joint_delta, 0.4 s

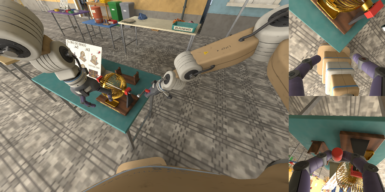R joints 110 21 -124 110 -37 -25 35, 493 -102 168, 55 29 -78, -67 71 -21, 16, tips 0 -16 146, 0 16 146. L joints 121 24 -107 111 -66 17 -82, 392 137 242, 12 -16 -98, 14 -97 18, 64, tips 0 41 146, 0 -40 147. Torso joints 507. Base. Camera 98 -13 593, 64 -10 -76, -16 -99 0

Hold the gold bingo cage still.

R493450499456517489415485t500513495i500481492 L463478485213511592458501t500500500i500500500 B500500500
